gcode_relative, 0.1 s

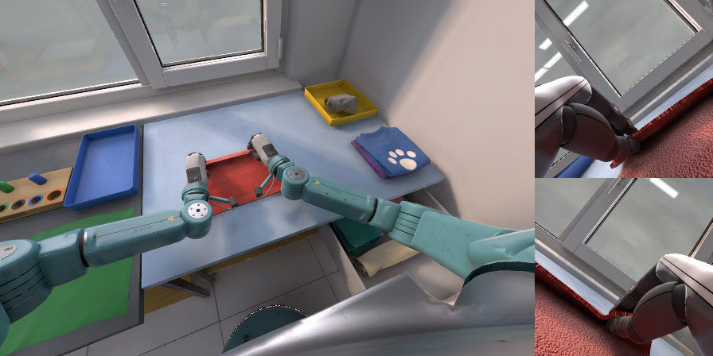R 648 -130 738, 72 19 -67, 68 4 73, 0, tips 15 37 125, 19 50 125, 4 47 125. L 636 32 737, 73 -8 -68, -68 1 -73, 0, tips 13 -38 125, 21 -52 126, 3 -51 125. Base. Head -20 54. Camera 202 -25 1205, 55 -20 -81, -34 -94 0

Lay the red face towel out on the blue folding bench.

T1 G91 G1 X-1.2 Y0.1 Z0.7 A-0.6 B3.4 C-0.3 S0.0
T1 M100 (thumb) -0.2 -3.7 1.4
T1 M100 (index) 0.3 3.6 2.3
T1 M100 (middle) 0.3 2.8 0.4
T2 G91 G1 X-1.1 Y0.4 Z0.8 A-0.1 B3.5 C0.0 S0.0
T2 M100 (thumb) 0.1 3.2 1.9
T2 M100 (index) 0.6 -3.5 1.1
T2 M100 (middle) 0.2 -3.0 0.8
